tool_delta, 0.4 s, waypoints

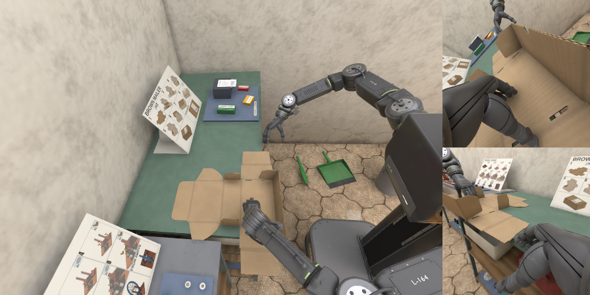R 188 816 742, 7 80 -59, -97 -9 -23, 70, tips 12 -2 105, 18 80 106, 3 81 105, -11 81 103, -23 82 89. L 48 830 363, -4 100 1, -3 1 -100, 78, tips 14 5 105, 18 -84 106, 3 -87 104, -11 -86 103, -24 -85 87. Base. Camera 844, -7 75 66, 100 10 0

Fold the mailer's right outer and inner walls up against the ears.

R489502527500500500499t500500500i500500500m500500500r500500500l500500500 L500502509498501500501t498500500i500499500m500501501r500500500l500500500 B500500500
